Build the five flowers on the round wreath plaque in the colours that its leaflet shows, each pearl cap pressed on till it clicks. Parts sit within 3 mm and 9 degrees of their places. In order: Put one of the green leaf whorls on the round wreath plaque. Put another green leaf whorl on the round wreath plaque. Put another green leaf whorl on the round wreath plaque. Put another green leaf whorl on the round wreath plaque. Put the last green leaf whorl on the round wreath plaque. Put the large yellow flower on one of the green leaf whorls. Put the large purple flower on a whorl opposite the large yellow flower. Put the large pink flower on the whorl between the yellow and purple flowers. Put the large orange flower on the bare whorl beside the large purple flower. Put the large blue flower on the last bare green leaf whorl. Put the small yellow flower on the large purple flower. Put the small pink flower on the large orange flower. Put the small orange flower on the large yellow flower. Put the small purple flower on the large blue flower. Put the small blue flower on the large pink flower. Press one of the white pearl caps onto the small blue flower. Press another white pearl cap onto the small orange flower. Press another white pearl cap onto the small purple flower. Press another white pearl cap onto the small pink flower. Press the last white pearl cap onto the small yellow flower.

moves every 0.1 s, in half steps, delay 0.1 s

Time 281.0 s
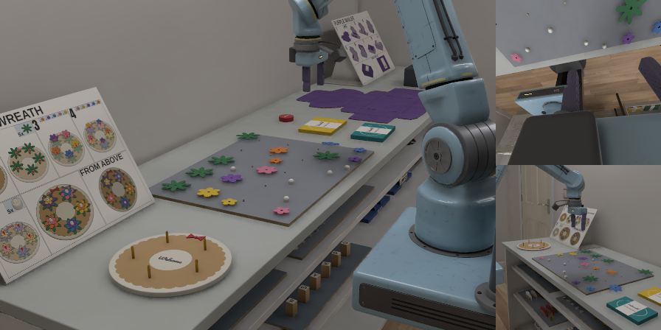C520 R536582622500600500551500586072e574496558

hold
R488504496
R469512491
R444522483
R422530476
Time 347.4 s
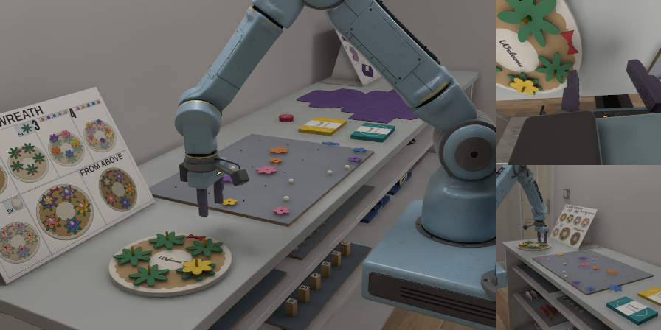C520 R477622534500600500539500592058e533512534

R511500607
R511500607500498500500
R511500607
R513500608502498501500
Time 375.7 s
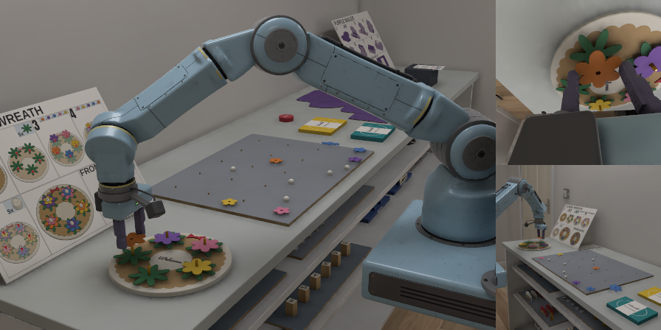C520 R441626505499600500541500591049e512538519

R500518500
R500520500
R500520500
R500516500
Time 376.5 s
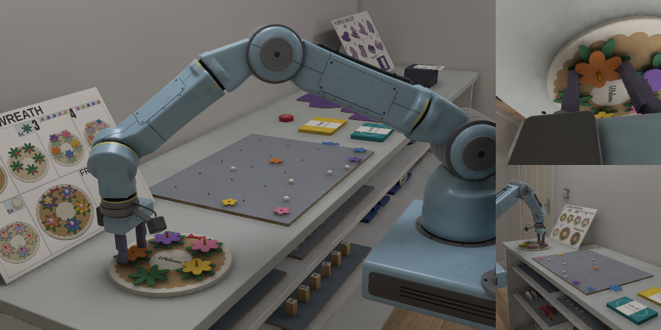C520 R441633505499600500541500591049e511541519

R498500496500500500509
hold
hold
hold
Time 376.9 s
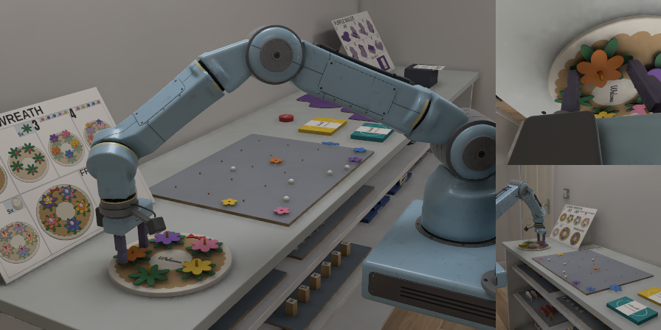C520 R441633505499600500541500591058e510541519

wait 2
R502484501
R503466505
R516454528500504500500
R533452555500506500500
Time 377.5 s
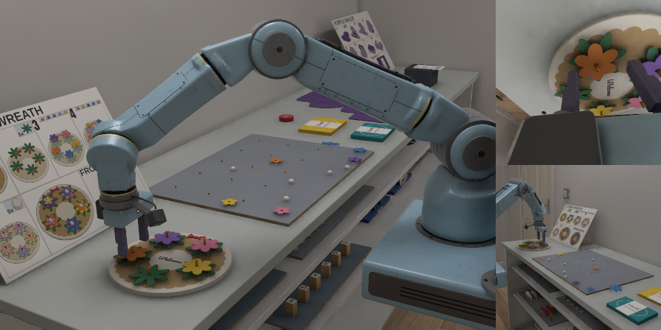C520 R441628506499600500541500591058e512539519

R547466579500510500500
R553484587498512499500
R555498591496514499500e534458563
R557498595497516500500e534462563
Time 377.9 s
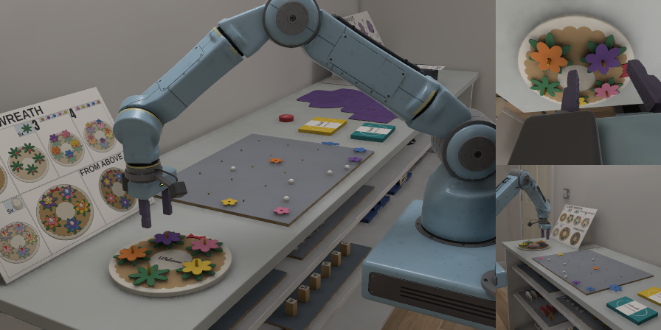C520 R452622523500600499548501588058e519527528

R557500595498518499500
R557500592498518499500
R557500595498518499500
R557498595496518499500
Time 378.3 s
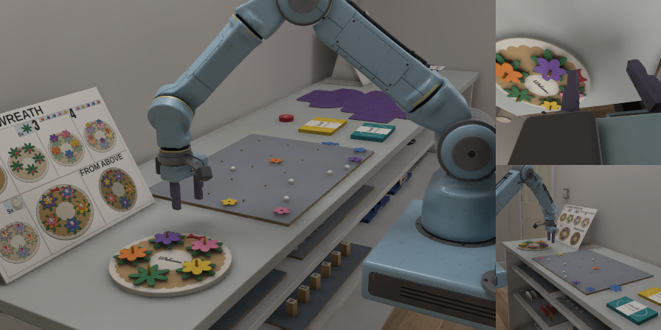C520 R464622543499600497560502580058e526520541

R557500592496520499500
R557500595498520499500
R557500592498520499500
R557500595496522499500
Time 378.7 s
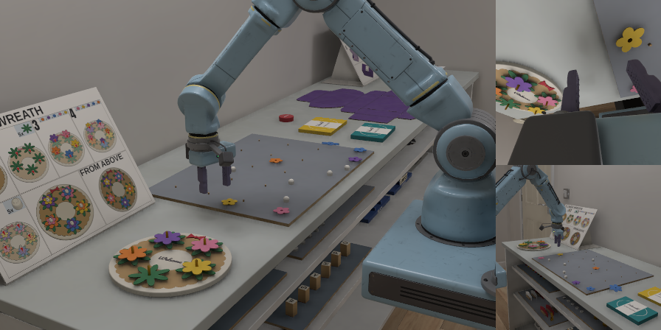C520 R477622563499600495571504571058e534515552

R557500595496522499500
R555500594497522500500
R557500592497522500500
R557500595496522499500
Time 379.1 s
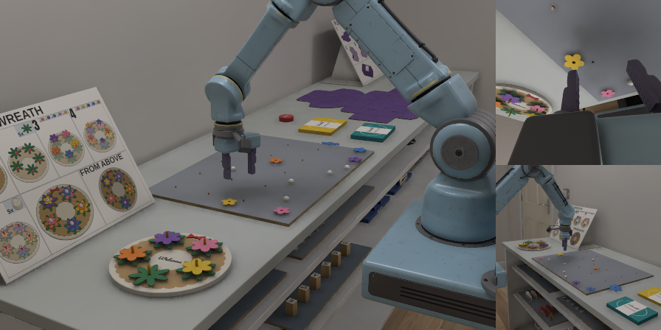C520 R489622584498600493582506558058e542513563

R557500592497522497500
R555500594497524497500
R557500595496524499500
R557500595497522500500
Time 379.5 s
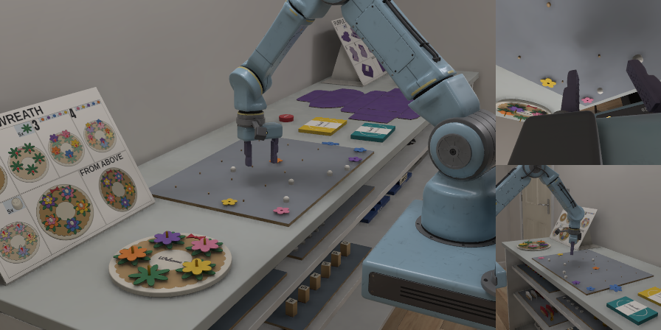C520 R502622604498599490590506542058e549514573

R557500592497522500500e537514550
R557500592496522499500e535518552
R557502595496522499500e532520549
R555500594498520499500e530522545
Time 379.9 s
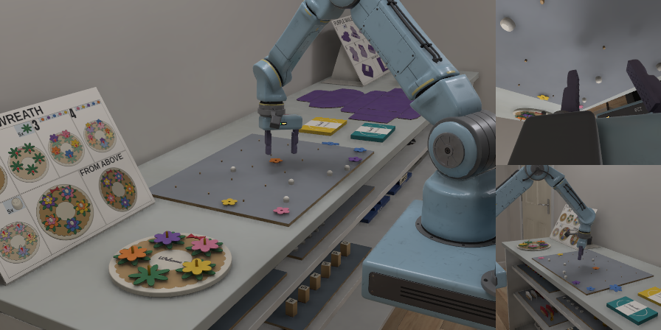C520 R514622624496599487596507527058e556517584

R557500592498520499500
R555500594497520500500
R555500594497520500500
R557500595497520500500
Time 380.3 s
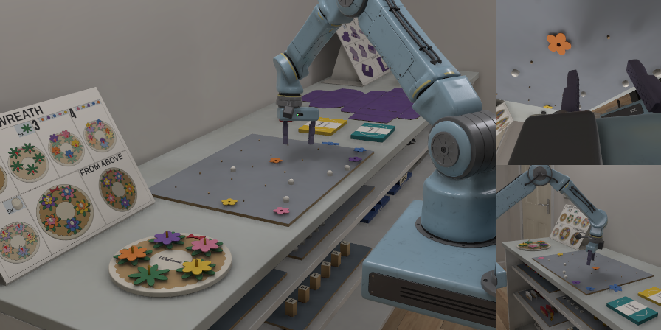C520 R527622645495599486599507512058e563522594

R557502592497520500500
R557502595497518500500
R555502594498516499500
R558506593498516499500
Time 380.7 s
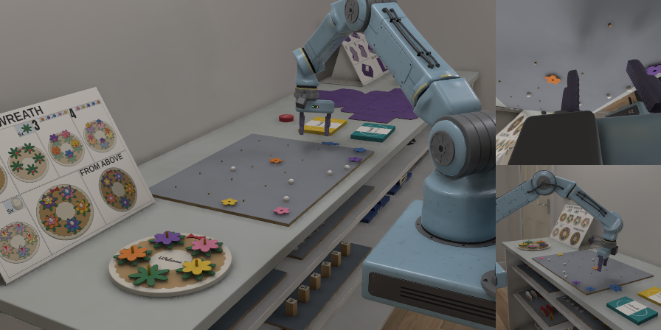C520 R539622665493599485600507497058e569532605

R557514592497516500500
R553520587497514500500
R538526564500510500500
R524528540500506500500
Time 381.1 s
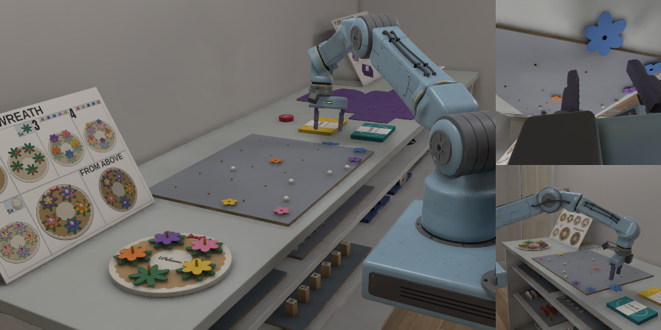C520 R551625684492598484599506487058e574548616

R509518518
R502508504
hold
hold
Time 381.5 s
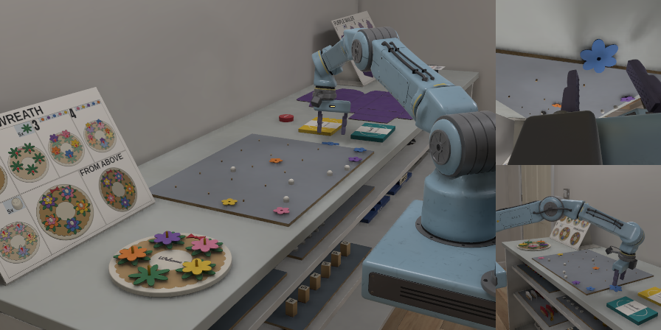C520 R553628687491598484599506485058e576557619

hold
hold
R511506496508500496476
R520514491513502493460
R523514488515502491460
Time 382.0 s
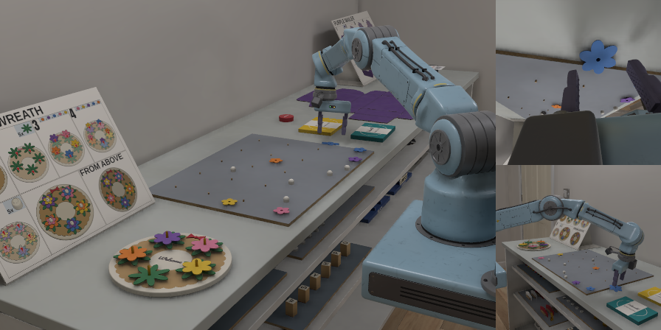C520 R554629687492599486599505485057e576554618

R522514489515500491460
R518512491513500493465
R513510493511500493500
R508514496507500495500
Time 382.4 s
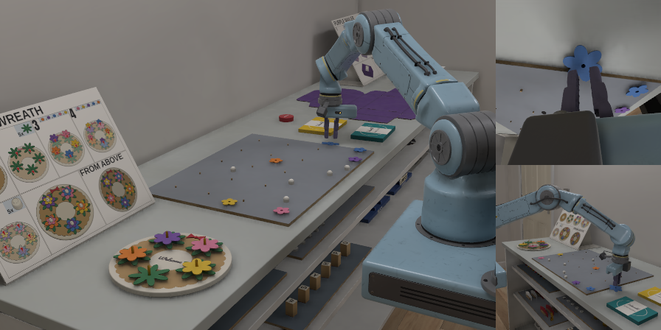C520 R558632685498600497599501485007e575546615

R504514498
R500514500
R500514500
hold
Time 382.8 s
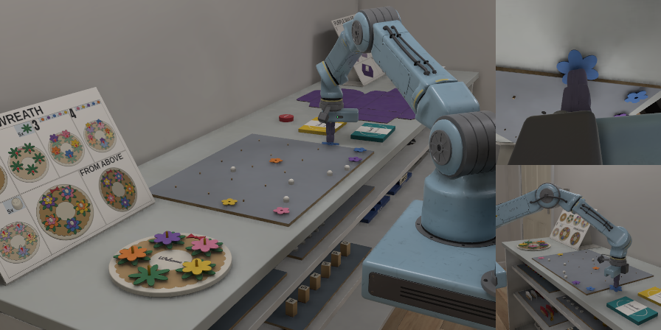C520 R560635684500600500599500485000e575545614

hold
R503506505
R508506512
R510506516
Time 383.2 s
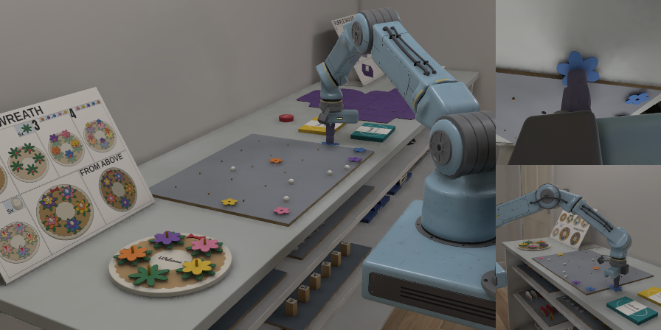C520 R560635684500600500599500485000e575546615

R510506516
R510506516
R510506516
R509504515
